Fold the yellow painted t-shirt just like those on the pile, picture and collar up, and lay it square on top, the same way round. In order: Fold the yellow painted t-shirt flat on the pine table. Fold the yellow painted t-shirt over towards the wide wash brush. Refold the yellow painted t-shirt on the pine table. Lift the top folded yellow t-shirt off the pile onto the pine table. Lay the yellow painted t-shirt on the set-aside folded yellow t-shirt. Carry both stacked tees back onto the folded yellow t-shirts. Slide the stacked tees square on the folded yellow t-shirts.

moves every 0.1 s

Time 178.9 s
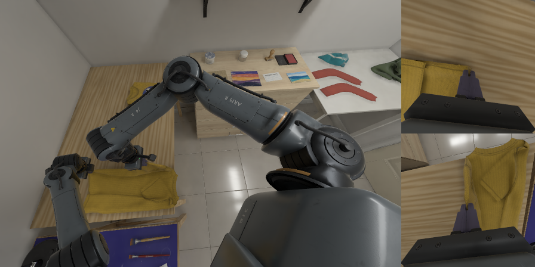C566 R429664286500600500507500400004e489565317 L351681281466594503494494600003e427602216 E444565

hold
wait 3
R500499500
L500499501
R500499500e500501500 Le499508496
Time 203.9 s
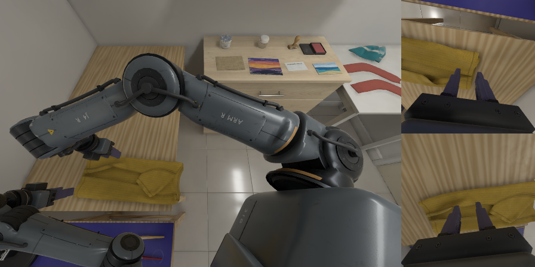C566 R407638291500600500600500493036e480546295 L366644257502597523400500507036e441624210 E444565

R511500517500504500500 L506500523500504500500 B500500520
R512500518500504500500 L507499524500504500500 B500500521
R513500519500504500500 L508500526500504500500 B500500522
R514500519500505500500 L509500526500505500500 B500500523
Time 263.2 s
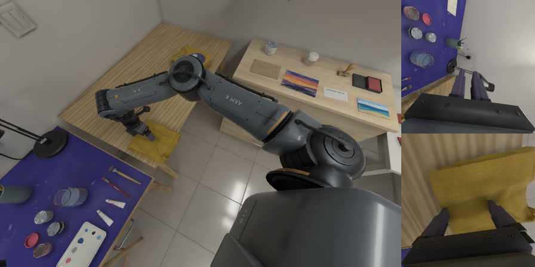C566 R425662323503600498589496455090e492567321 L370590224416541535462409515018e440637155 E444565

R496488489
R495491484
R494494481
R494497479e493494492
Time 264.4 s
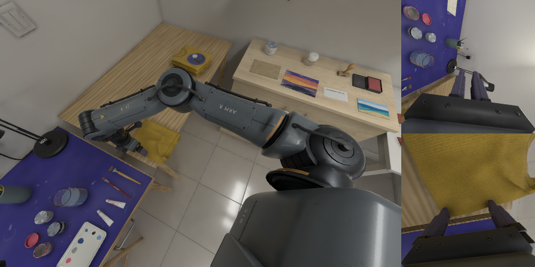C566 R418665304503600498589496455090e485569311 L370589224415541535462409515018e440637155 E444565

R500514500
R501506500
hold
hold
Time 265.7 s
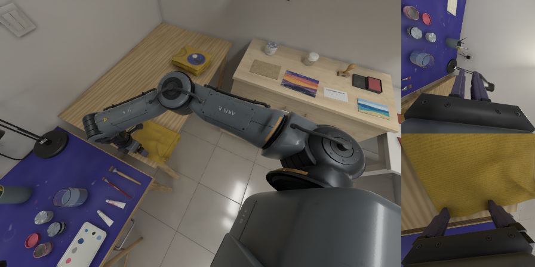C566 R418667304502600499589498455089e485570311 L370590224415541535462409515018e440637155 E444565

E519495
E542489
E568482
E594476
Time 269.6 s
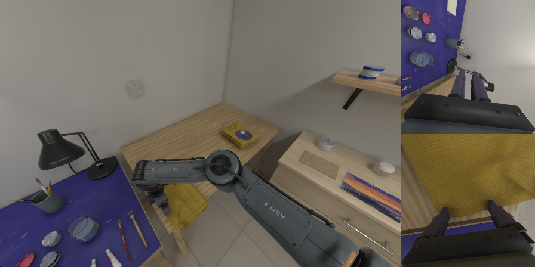C540 R451676323502600498565498424089e515579303 L376598268435541565471409529018e414646177 E467539

E367509
E387508
E409506
E434504
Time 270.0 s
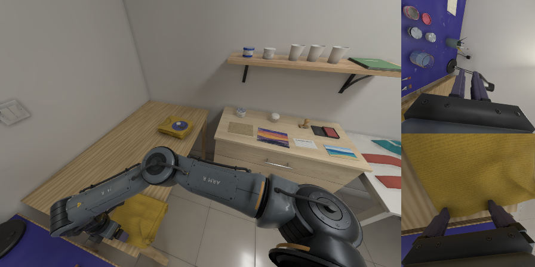C542 R406675283502600500596498472089e471578301 L374598196411541519460409508018e454645140 E434542

E461503
hold
hold
hold
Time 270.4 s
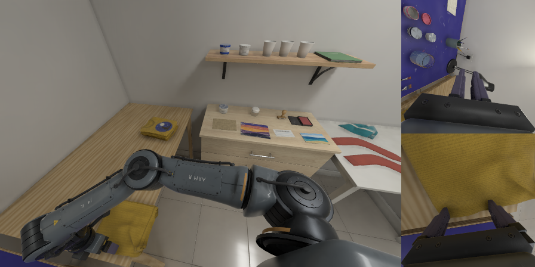C543 R402675274502600500598498481089e464578299 L377597184409541510460409504018e463645136 E428542

hold
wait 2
R502494500
R503482500
R504480500
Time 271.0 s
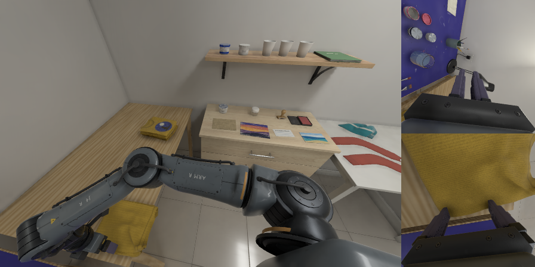C543 R402672274503600500598497481090e464576300 L377597184409541510459409505018e463645136 E428542

R505483500
R510489499
R514492499
R516496499
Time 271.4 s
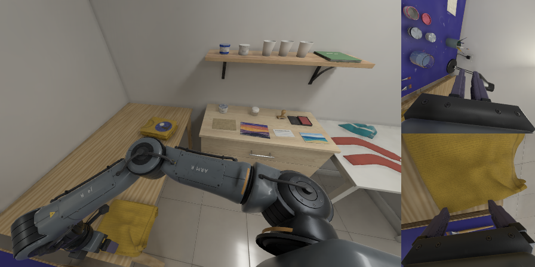C543 R405666273503600499598497481090e466572305 L377597184409541510460409505018e463645137 E428542

R517500499e505490512
R517504498e505489512
R515506498e504498509
R512511499e503503508
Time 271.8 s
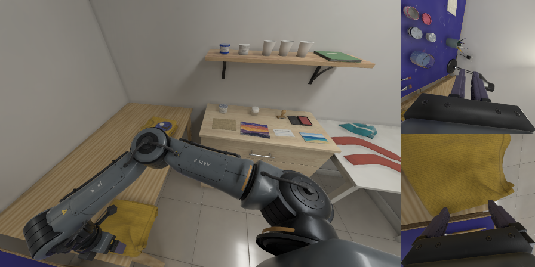C543 R414667273504600499598496481090e468569310 L377597184409541510459409505018e463645137 E428542

R507514499 Le499496495
R503520500
R501524499
R501517500
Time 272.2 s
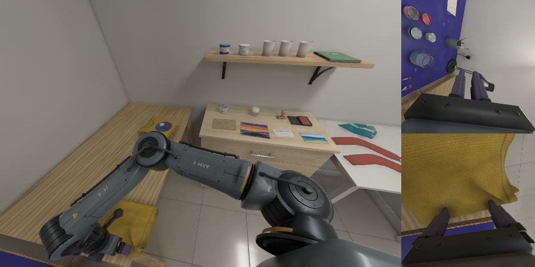C543 R415674272504600499598496481090e468574310 L377597184409541510460409505018e463645135 E428542

hold
hold
R502507499499500498500
hold
hold
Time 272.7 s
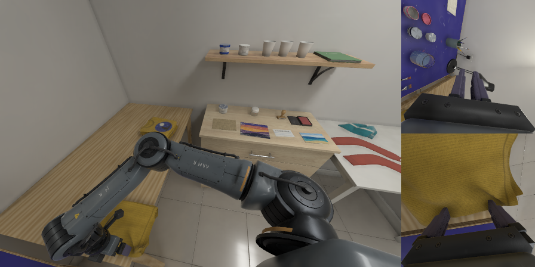C543 R415675272502600500598498481089e468574310 L377598184409541510460409504018e463645135 E428542

R502504500
R502501499500500499500
R502499499
R501497500500500500500
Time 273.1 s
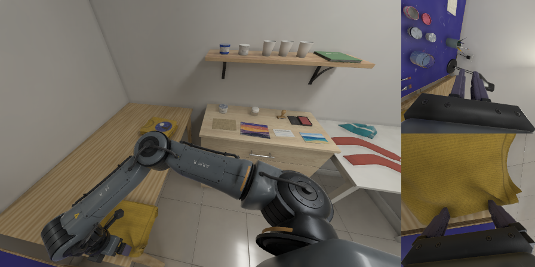C543 R415674272502600500598498481090e468573311 L377597184409541510460409505018e463645135 E428542

R501495500500501501500
R500493499500501501500
R500492500500500501500
R499492500500500501500
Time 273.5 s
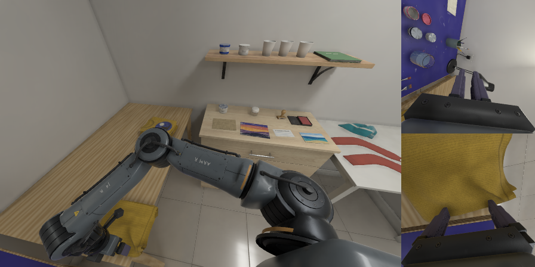C543 R415672272499600500598501480090e469571312 L377597184409541510460409505018e463645136 E428542

R499492500500500502500
R499491501501500502500
R499491502501501502500
R499491502501501502500 L500500500
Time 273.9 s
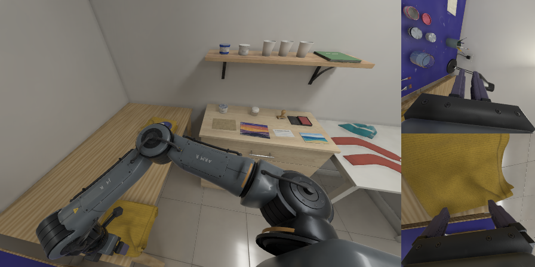C543 R415668273497600501598504479090e470569314 L377597184409541510460409504018e463645135 E428542

R498491503501500502500
R498491503501500503500
R498491504501501506500
R497491506502502509500
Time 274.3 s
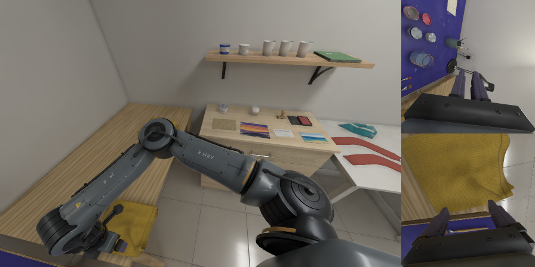C543 R414663274489599504597512478090e471566316 L377597184409541510460409505018e463645135 E428542

R497490507504502511500
R497490506504502512500
R496491507504502512500
R496492509504502512500
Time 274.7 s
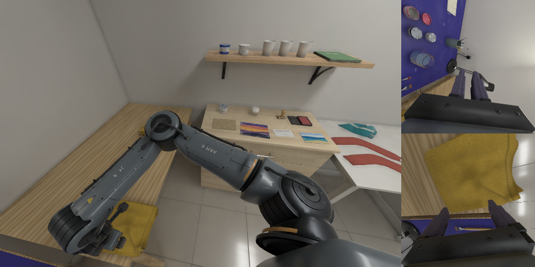C543 R412659278471595511592530476090e475564321 L377597184409541510460409505018e463645136 E428542

R495492510504502513500
R495492510504502513500
R495492510504502512500
R495493510504502512500e505496506
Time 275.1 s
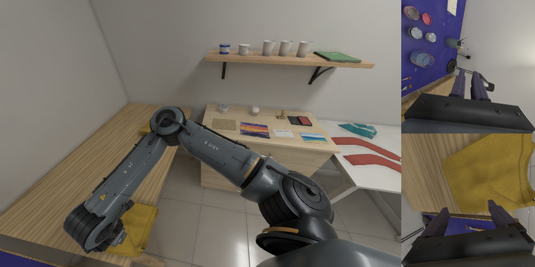C543 R410656282454587518584549476090e477562325 L377597184409541510459409504018e463645136 E428542

R494494511504502513500e504495504
R494494511504502513500e504499505
R494495511504502513500e503503505
R494496511504502514500e502504504
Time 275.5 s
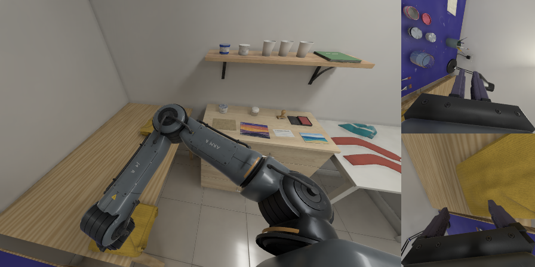C543 R408653287438575525572566478090e479562327 L377597184409541510460409504018e462645135 E428542

R493496511504502514500e501503502
R494497511504502513500
R493497510504502513500
R494498510504502513500
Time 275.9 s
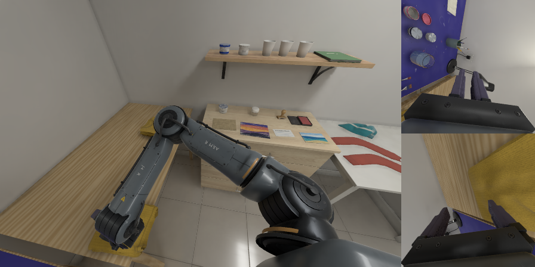C543 R405651292426559531556581480090e479564328 L377597184409541510459409505018e462644135 E428542

R494498510504502513500
R494499510504502512500
R494499509504502511500e497503494
R495498509504502511500
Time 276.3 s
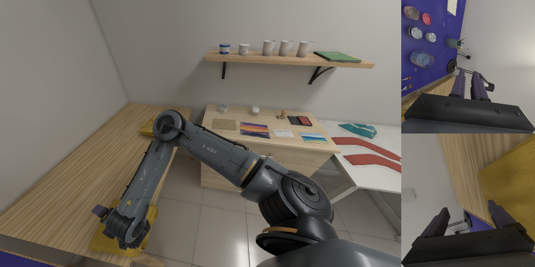C543 R402651296417543537540590484090e478566327 L377597184409541510460409504018e462645135 E428542

R495498508503502511500
R495500508503501510500
R495500508503501509500
R495499507502501508500
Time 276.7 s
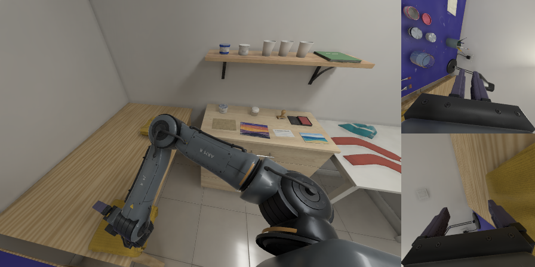C543 R400651300413528541525596488090e476567324 L377597184409541510459409504018e462645135 E428542

R498499504501501504500
hold
hold
hold
hold
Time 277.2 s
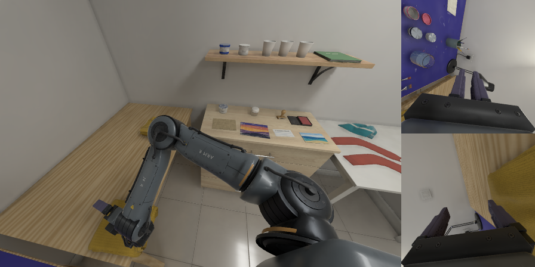C543 R400650301413526541523597489090e475568323 L377597184409541510460409505018e462645135 E428542

L500501500e501502500
Re501503501 L500504500e501504500
Re502505503 L500507500e500507499
Re504506505 L500509500e500509499
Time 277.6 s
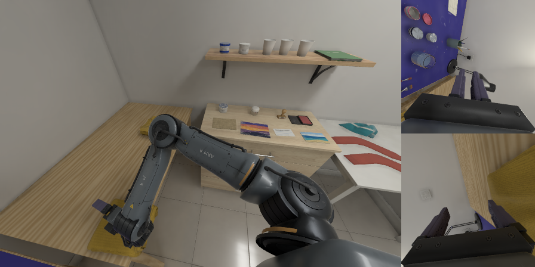C543 R400648301413526541523597489090e476567324 L377598184409541510460409504018e463644135 E428542

R500499500e505508507 L500511500e500512500
Re506510508 L500513500e500514500
Re507512509 L500515500e500516500
Re507514509 L500517500e500518499
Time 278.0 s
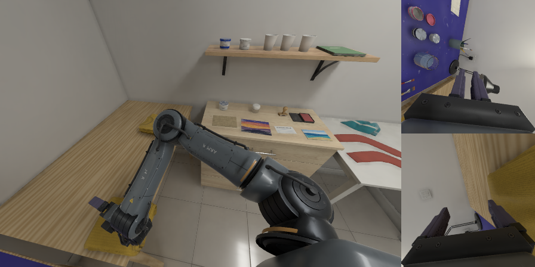C543 R400642301413526541524596489090e478565327 L377598184409541510460409504018e463644135 E428542

Re508516510 L500519500e500519499
R499499500e509518511 L500520500e500519499
Re508519510 L500520500e501520499
Re508520509 L500521500e502520499
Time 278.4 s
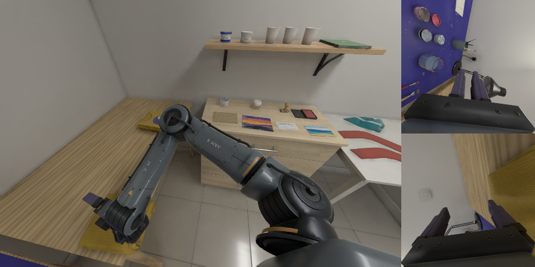C543 R400634301413526541524597489090e482565332 L377598184409541510460409505018e463645135 E428542

Re507520509 L500521500e502520499
Re507522508 L500521500e502520499
R500500500e507523508 L500520500e501520499
Re506523507 L500519500e500519499
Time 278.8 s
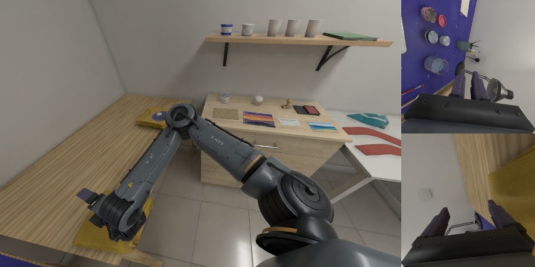C543 R400626300413526541524597489090e486566335 L377599184409541510460409504018e464645135 E428542

Re505523506 L500518500e500519499
Re504523504 L500516500e499518500
Re503522503 L500515500e497517501
Re502520502 L500513500e496516501
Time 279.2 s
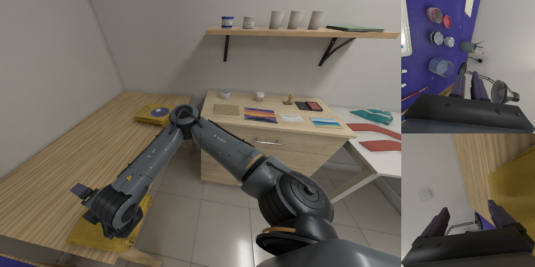C543 R400616301413526541524597489090e488567338 L377598184409541510460409504018e463644135 E428542

R500501500e501515501 L500510500e498513500
Re500509500 L500507500e500509500
L500506500e501506499
Le501503499
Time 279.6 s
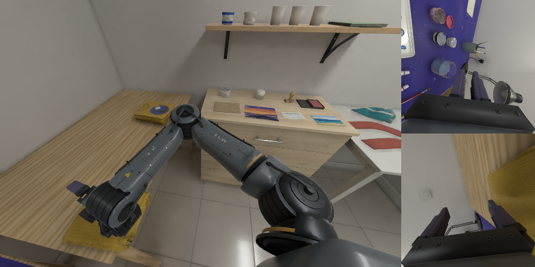C543 R400613301413526541523597489090e488568338 L377597184409541510460409504018e463645135 E428542

hold
hold
hold
hold
Re503511504
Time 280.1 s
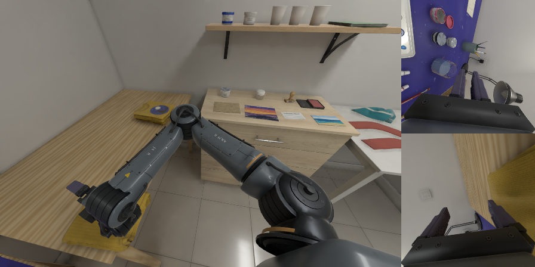C543 R400613300413526541523597489090e488568338 L377597184409541510460409505018e463645135 E428542

Re508525509
R500501500e512532512
Re513529512
Re514523511
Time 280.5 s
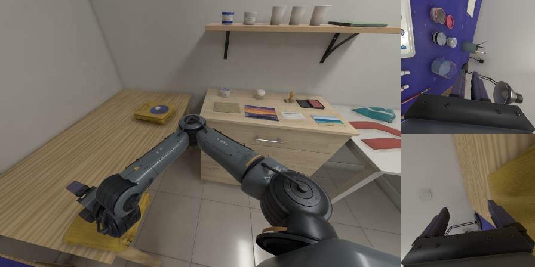C543 R399613301413526541524596489090e492580342 L377597184409541510459409504018e463645136 E428542

Re514518510
Re513513509
Re512509508
Re511507507
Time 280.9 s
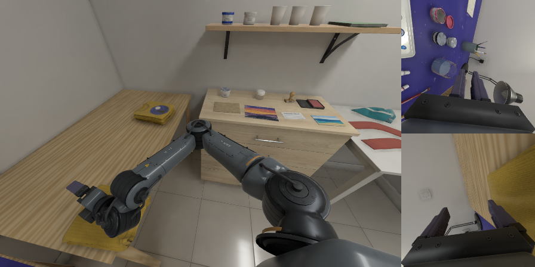C543 R399613301413526542524596488090e498588345 L377597184409541510459409504018e463645136 E428542

Re510505507
Re508504506
Re507503505
Re506503504
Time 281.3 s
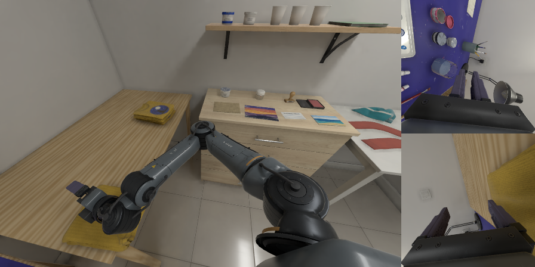C543 R400613300413526541524596489090e502592347 L377597184409541510459409504018e463645136 E428542

Re505502504
Re503502503
Re502501501
Re502502501
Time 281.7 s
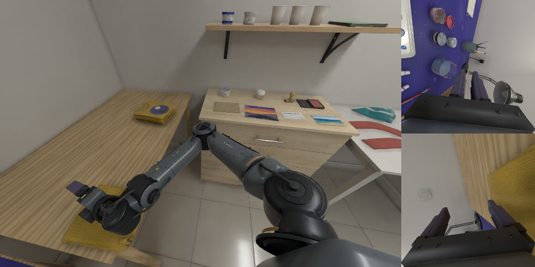C543 R400613300413526541524597489090e504593348 L377597184409541510459409505018e463645136 E428542

Re501502499
Re499504499
R500500500e497507497
Re495506496
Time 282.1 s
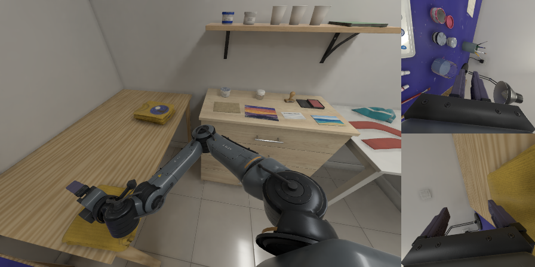C543 R400613300413526541524596489090e504597347 L377597184409541510459409504018e463645136 E428542

hold
hold
hold
hold
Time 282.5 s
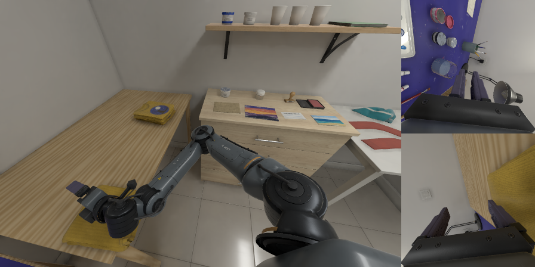C543 R400613301413526541523597489090e504597346 L377597184409541510460409504018e463645135 E428542

hold
Re499502500
Re496507497
Re494510494
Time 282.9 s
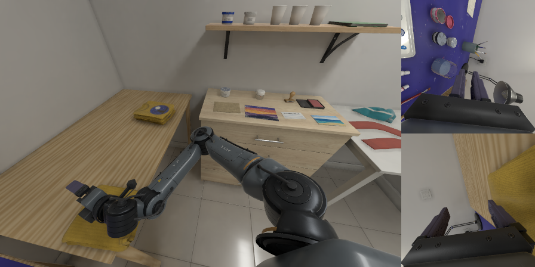C543 R400613301413526541523597489090e503598346 L377597184409541510459409504018e463645136 E428542

Re493510493
Re493510492
Re493513490
Re494516488
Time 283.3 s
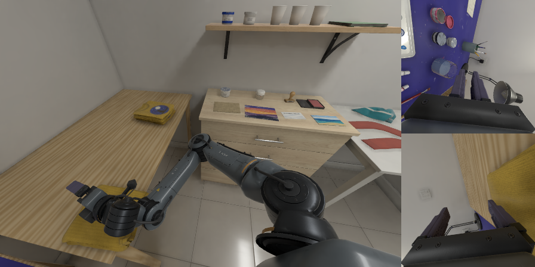C543 R400613300413526541524597489090e501604342 L377597184409541510459409504018e463645136 E428542

Re495519487
Re497523485
Re499527483
Re502530480
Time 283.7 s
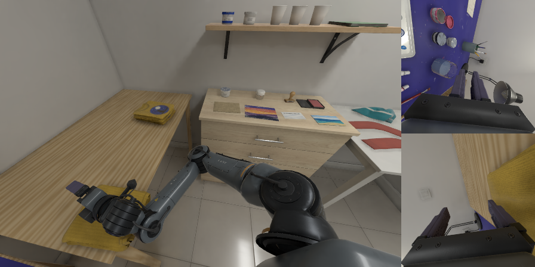C543 R400613300413526541524597489090e500615335 L377597184409541510459409505018e463645136 E428542

Re505534477
Re507536473
Re508536470
Re510535466
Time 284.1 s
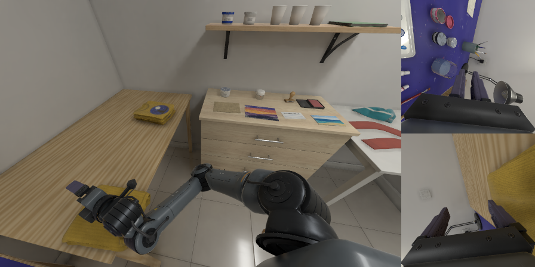C543 R400613301413526541524596489090e503631324 L377597184409541510459409505018e463645136 E428542

Re510532465
hold
Re502506493
hold
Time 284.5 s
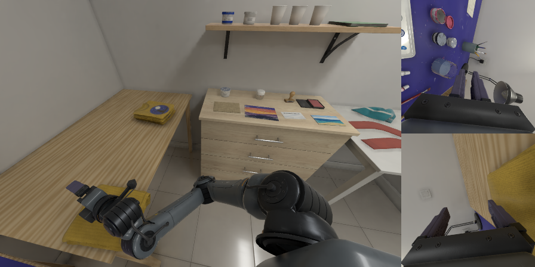C543 R400613301413526541523597489090e505639314 L377597184409541510459409505018e463645136 E428542

hold
hold
R501500500
R503500503 B501502501
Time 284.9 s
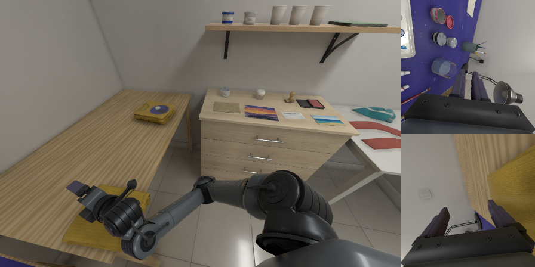C543 R400613301413526541523597489090e506640314 L377597184409541510459409505018e463645136 E428542

R505500507 B502505503
R506500509500501500500 B503507504
R508500510 B504508505
R511500513500501500500 B505510506
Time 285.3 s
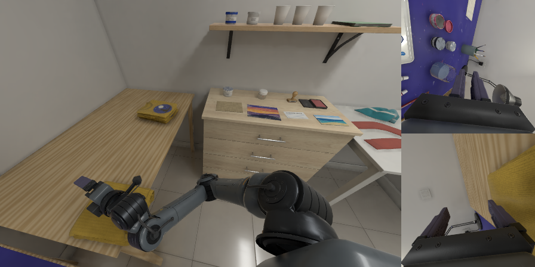C543 R403613305413526542523597489090e510640317 L377597184409541510460409505018e463645136 E428542

R513500517500502500500 B505512507
R513500518 B505513507
R514501517500502500500 B505513508
R515500517 B506514508
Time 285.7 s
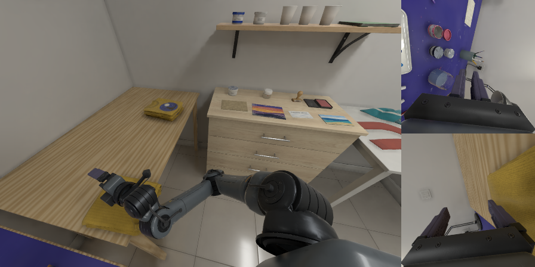C543 R410613313414526544523597488090e516640323 L377597184409541510460409505018e463645137 E428542

R515500518500502500500 B506514508
R514500518 B505513508
R512500515500501500500 B505511507
R512501513500501500500 B505510506
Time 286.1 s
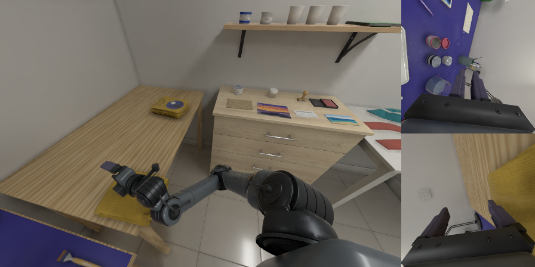C543 R416613320415526546523597487090e525639328 L377597184409541510460409505018e463645136 E428542

R510500512 B504509505
R507499509500501500500 B502507504
R505500505 B501504503
R503500503
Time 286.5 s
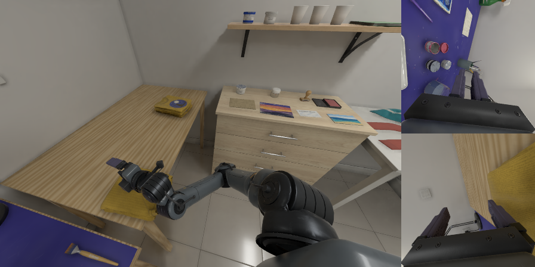C543 R419613323416526547523597487090e529639330 L377597184409541510460409505018e463645136 E428542

hold
hold
hold
hold
